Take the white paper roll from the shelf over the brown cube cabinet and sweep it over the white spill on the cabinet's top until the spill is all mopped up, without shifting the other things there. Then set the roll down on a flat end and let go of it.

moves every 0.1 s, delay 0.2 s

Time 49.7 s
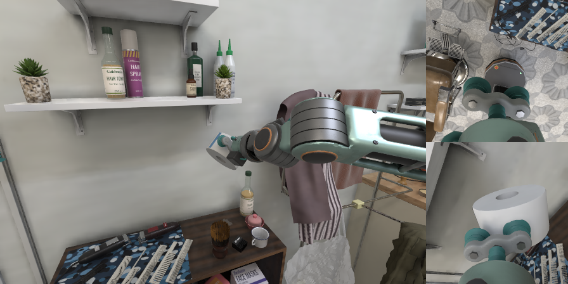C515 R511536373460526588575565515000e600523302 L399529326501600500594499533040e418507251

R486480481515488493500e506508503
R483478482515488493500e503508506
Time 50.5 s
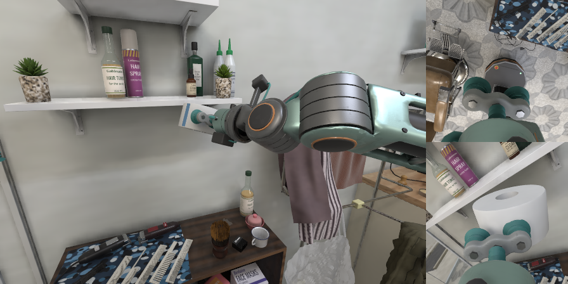C515 R495513360440506580578529556000e597521301 L399529326501600500594499533040e418507250

R478467490514487492500e490496501
R477469493513488492500e488496502
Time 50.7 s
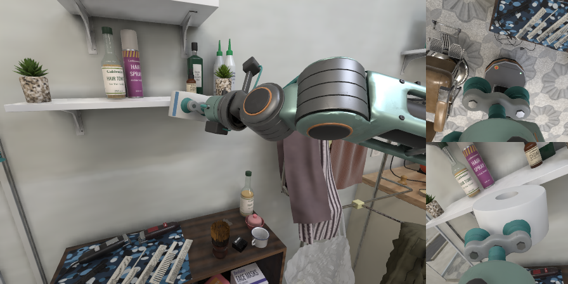C515 R490506358435502576575518564000e595519300 L399529326501600500594499533040e417507250

R476476506510490494500e483497508
R475486522507492497500e479500515
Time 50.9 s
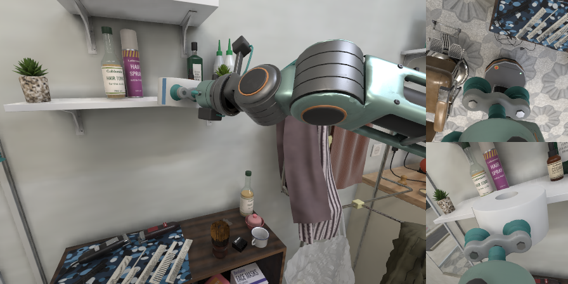C515 R484499357430500571571506570000e592517300 L399529326501600500594499533040e417507251

R476496536504495499500e476504521
R478503543502497500500e473507523
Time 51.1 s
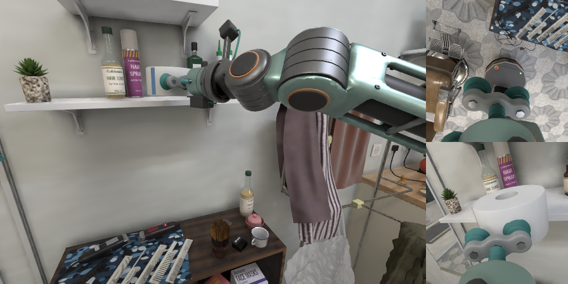C514 R479495361427499568568500573000e587516303 L399529326501600500594499533040e417507251

R479505543e473508522
R481504539e474508520
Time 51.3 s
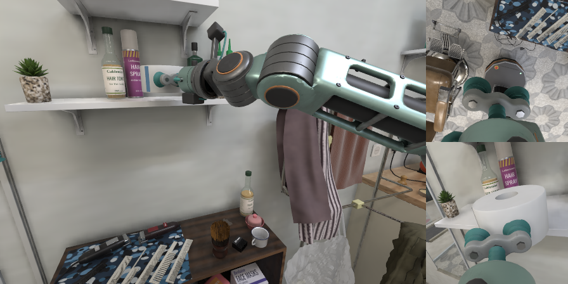C515 R474496371426498568568499574000e581517307 L399529326501600500594499533040e418507250

R484503533
R487504528
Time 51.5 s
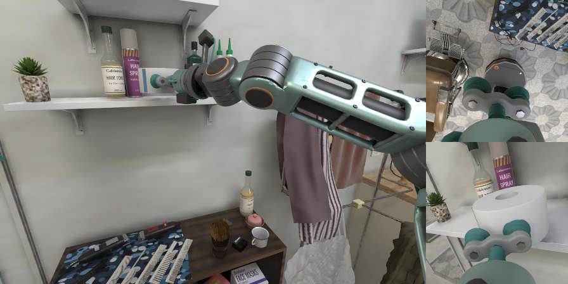C515 R470496379426498568568499574000e574518311 L399529326501600500594499533040e418507250

R490506522
R493509516
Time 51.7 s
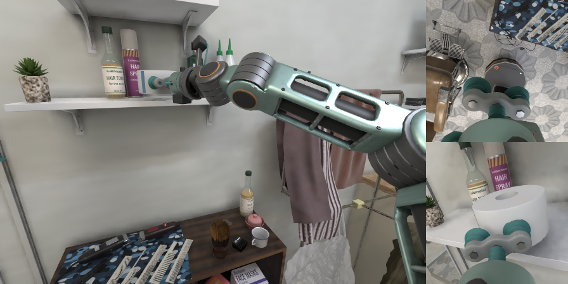C515 R467497386426498568568499574000e570520314 L399529326501600500594499533040e418507250

R496511510
R498509504
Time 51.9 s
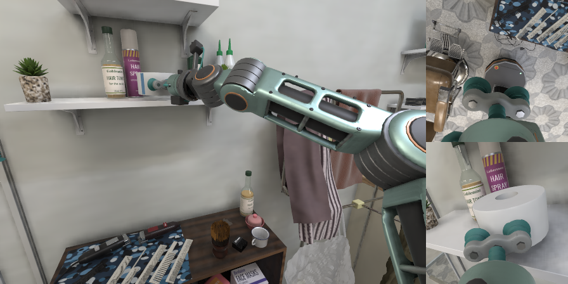C515 R465499390427498568568499574000e567521315 L399529326501600500594499533040e418507250

R499506501500496500500
R500502499499496499500
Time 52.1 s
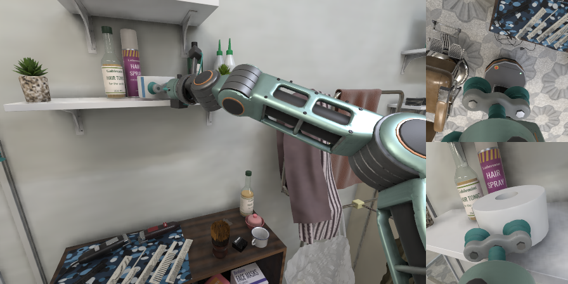C515 R465501391427498568568499573000e567522316 L399529326501600500594499533040e418507250

hold
hold
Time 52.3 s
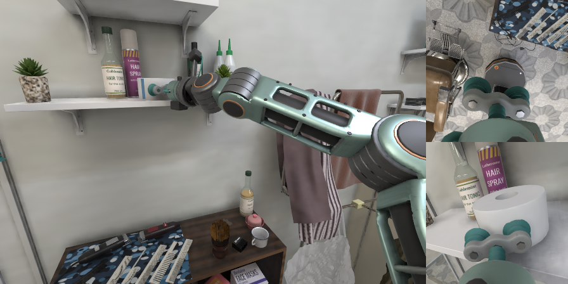C515 R465501391426498567567499574000e567522316 L399529326501600500594499533040e417507251

R499502500498499500530
hold
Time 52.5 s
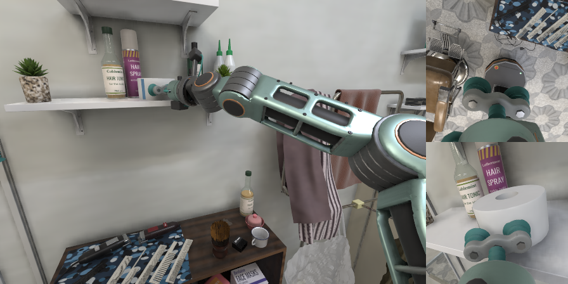C515 R465501391426499567567499574000e567522316 L399529326501600500594499533040e417507251

hold
R499502500500497499500
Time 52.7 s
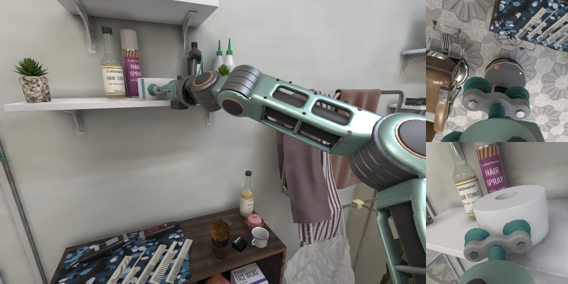C515 R465501391427499568568500573000e566521316 L399529326501600500594499533040e417507251

hold
hold
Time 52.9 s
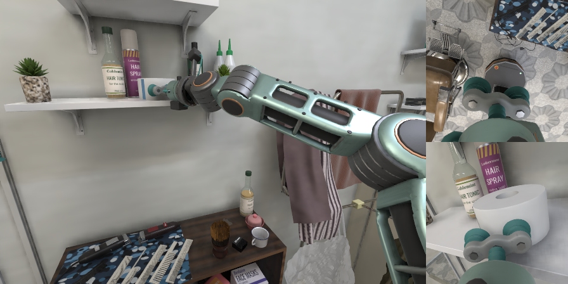C515 R465502391426500567567500574040e567522316 L399529326501600500594499533040e418507251

R501500499
R506499495
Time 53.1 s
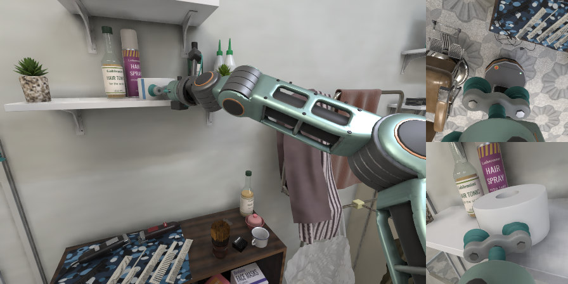C515 R465502391425500566566500575040e567522316 L399529326501600500594499533040e418507250

R511497490
R518495484
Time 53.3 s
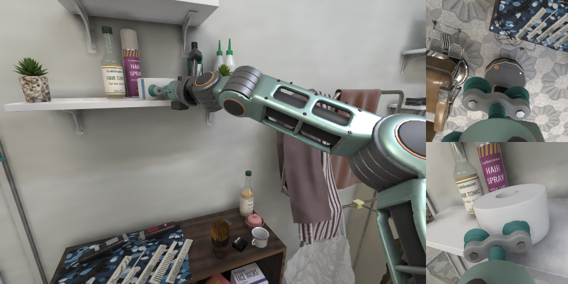C515 R466502390425500566566500575040e568522316 L399529326501600500594499533040e418507250

R524494479
R531493474
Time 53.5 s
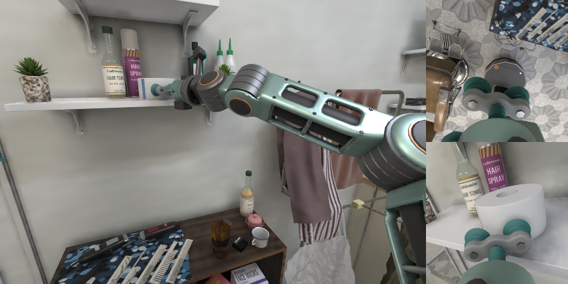C515 R469501387425500566566500575040e573521314 L399529326501600500594499533040e418507250

R534492471
R529493474499500500500
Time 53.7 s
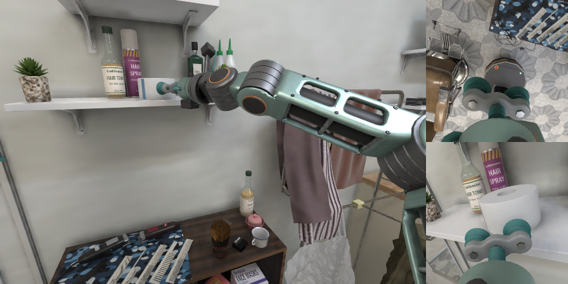C515 R476499381425500566566499575040e580520311 L399529326501600500594499533040e418507250

R520495482
R509498491
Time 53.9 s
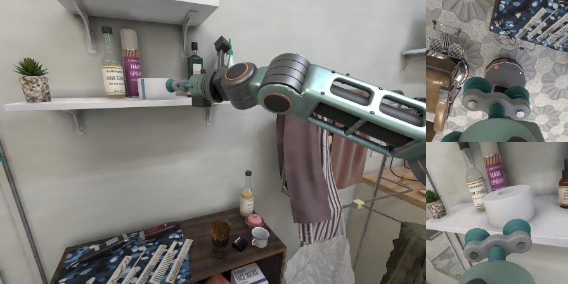C515 R483498375425499566566500575040e587520307 L399529326501600500594499533040e417507251

hold
hold
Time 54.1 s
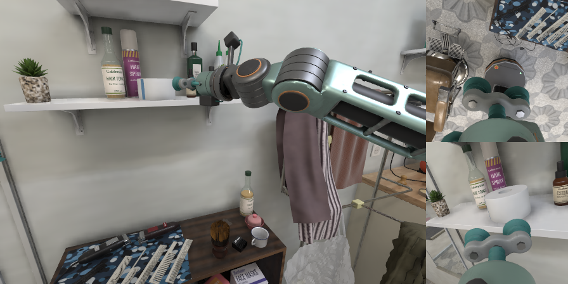C515 R485497373425500566566500575040e590520306 L399529326501600500594499533040e417507251

hold
hold
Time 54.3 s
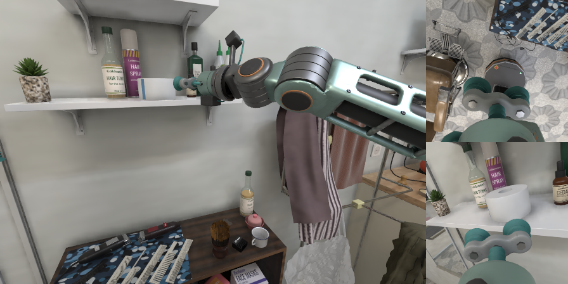C515 R485497373425500566566500575040e590520305 L399529326501600500594499533040e418507250

hold
hold
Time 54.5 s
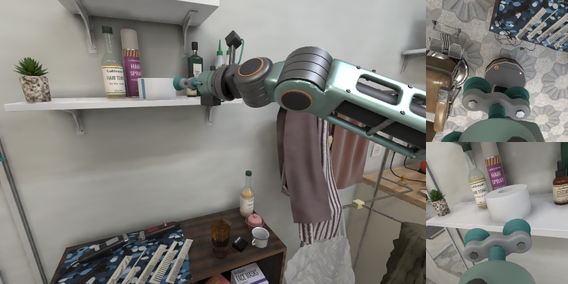C515 R485497373425500566566500575040e590520305 L399529326501600500594499533040e418507250

hold
hold
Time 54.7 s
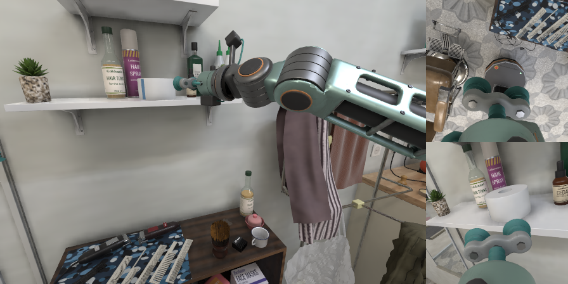C515 R485497373425500566566500575040e590520306 L399529326501600500594499533040e417507251

hold
hold
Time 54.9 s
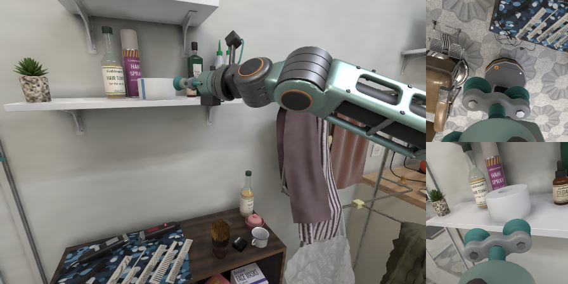C515 R485497373425500566566500575040e590520305 L399529326501600500594499533040e418507250

hold
hold
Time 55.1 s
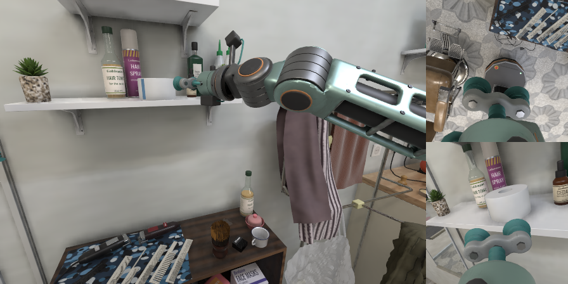C515 R485497373425500566566500575040e590520305 L399529326501600500594499533040e418507250

hold
hold
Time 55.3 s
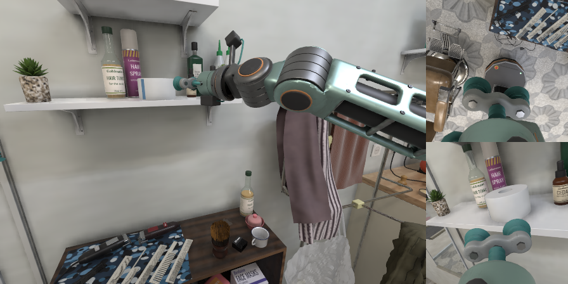C515 R485497373425500566566500575040e590520305 L399529326501600500594499533040e418507250

hold
hold
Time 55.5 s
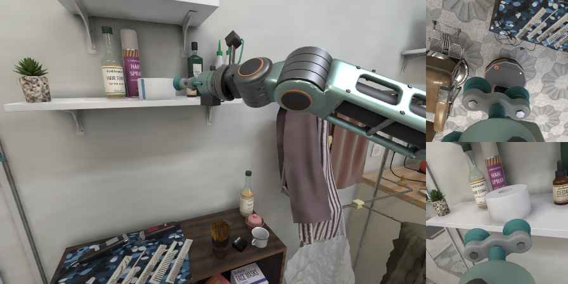C515 R485497373425500566566500575040e590520305 L399529326501600500594499533040e418507250

hold
hold
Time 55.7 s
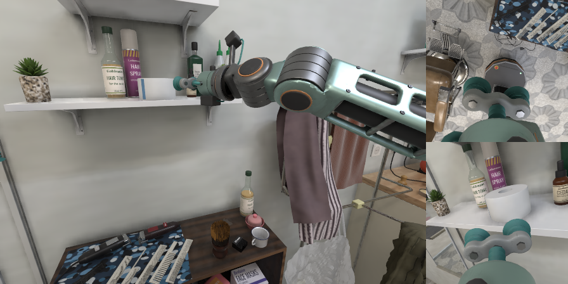C515 R485497373425500566566500575040e590520305 L399529326501600500594499533040e418507250

done
